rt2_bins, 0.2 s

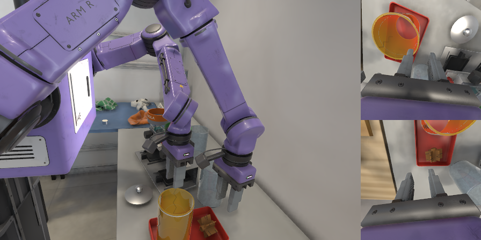R 489 -176 173, 1 0 -100, -27 96 0, 34. L 369 -83 181, 0 0 -100, -28 96 0, 34. Base. Camera 253 -525 538, 24 90 -36, 97 -22 8

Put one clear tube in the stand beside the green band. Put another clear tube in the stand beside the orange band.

0 129 130 128 128 128 128 162 153 154 133 128 128 128 162 128 128 128
